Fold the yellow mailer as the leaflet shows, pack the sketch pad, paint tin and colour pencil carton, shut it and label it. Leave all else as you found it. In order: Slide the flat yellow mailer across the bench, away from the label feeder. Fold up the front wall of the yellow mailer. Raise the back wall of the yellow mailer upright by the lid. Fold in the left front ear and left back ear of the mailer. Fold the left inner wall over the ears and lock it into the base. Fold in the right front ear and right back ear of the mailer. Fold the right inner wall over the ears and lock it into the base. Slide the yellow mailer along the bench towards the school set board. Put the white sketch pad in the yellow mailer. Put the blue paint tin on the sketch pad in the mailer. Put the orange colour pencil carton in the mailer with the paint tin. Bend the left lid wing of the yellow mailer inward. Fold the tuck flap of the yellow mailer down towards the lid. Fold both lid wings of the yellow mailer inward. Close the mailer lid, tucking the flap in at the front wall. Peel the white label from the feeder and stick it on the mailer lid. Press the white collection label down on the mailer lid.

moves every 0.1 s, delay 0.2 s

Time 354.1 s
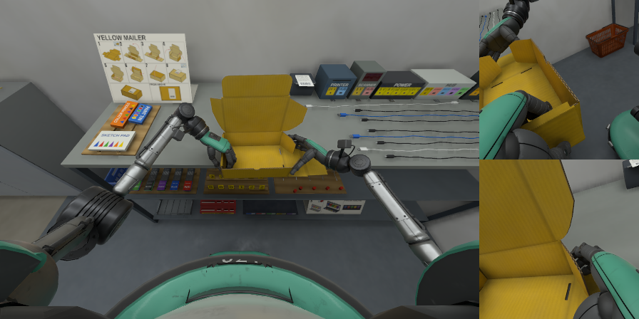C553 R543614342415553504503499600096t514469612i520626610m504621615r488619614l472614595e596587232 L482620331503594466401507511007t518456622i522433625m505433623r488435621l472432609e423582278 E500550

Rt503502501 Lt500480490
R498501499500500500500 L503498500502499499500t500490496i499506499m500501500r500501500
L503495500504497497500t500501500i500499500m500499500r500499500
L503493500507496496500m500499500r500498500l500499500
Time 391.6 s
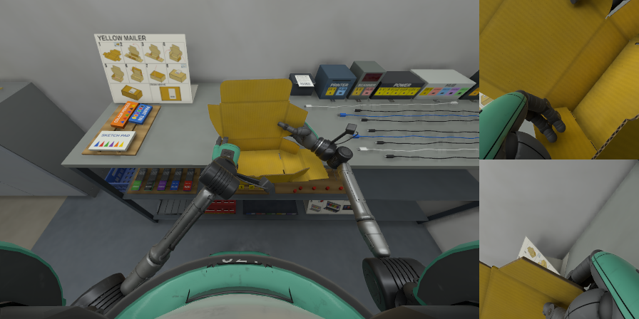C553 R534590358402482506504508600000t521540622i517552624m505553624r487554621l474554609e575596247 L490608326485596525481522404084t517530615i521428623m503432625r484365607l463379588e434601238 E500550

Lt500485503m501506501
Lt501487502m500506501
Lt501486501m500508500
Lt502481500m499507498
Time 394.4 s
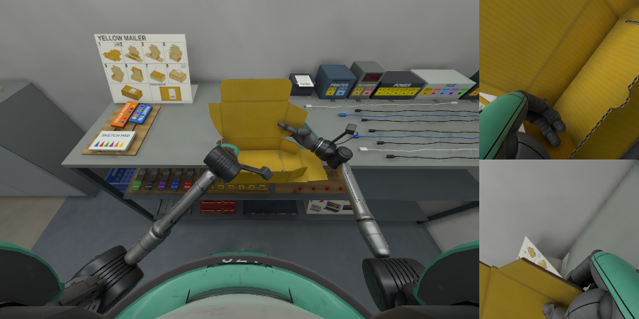C553 R534590358402482506504508600000t522540622i517552624m505553624r487554621l474554609e575597247 L488613326480598507482503402052t515501624i521428623m506440625r484365607l463378587e431599251 E500550

Lm497494499
Lt500505500m497494499
Lt501511499m497494500
Lt502517496m499495500
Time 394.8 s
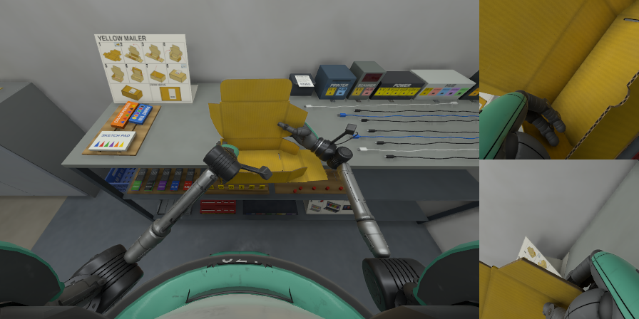C553 R534590358402482506504508600000t522540622i517552624m505553624r487554621l474554609e575597247 L488613326480598505482502402053t515501624i521428623m504437625r484365607l463378587e431599251 E500550

Lt502519493m501497502
Lt501518492m503502502
Lt500513493m503506501
Lm503506501
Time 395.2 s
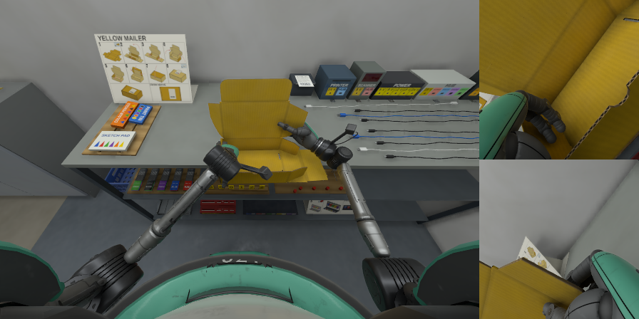C553 R534590358402482506504508600000t522540622i517552624m505553624r487554621l474554609e575597247 L488613326480598505482502402073t517518621i521428623m502433624r484365607l463378587e431599251 E500550

Lm501507500
L500500501m499506499
Lm498504498
Lm497500498
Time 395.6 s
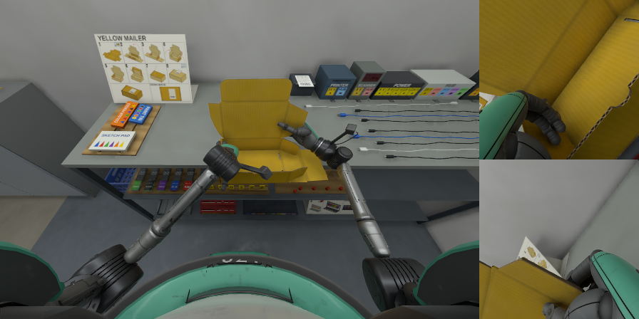C553 R534590358402482506504508600000t522540622i517552624m505553624r487554621l474554609e575597247 L488613326480598506482502402083t517531614i521428623m506438627r484365607l463378587e431598251 E500550

Lm497495499
Lm497494499
Lm498493499
Lm500493500
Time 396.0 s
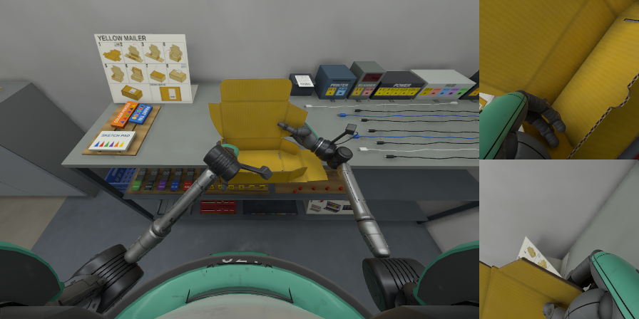C553 R534590358402482506504508600000t522540622i517552624m505553624r487554621l474554609e575597247 L488613326480598505482502402083t517531614i521428623m503439625r484365607l463377586e431599251 E500550

L498500501501503499500m502495502
L497501500503510498500m503502502
L496502498505516497500m503506501
L495503498506518496500m502506501
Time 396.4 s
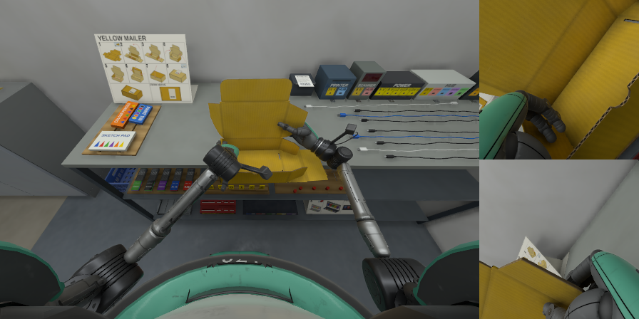C553 R534590358402482506504508600000t522540622i517552624m505553624r487554621l474554609e575597247 L488613326480598506481502402086t517531614i521428623m503432624r484365607l463377586e431598251 E500550

L495502498504519496500m500506501
L495502499502519496500m498507500
L495502500500520496500m498506498
L494502501499520496500m498504497
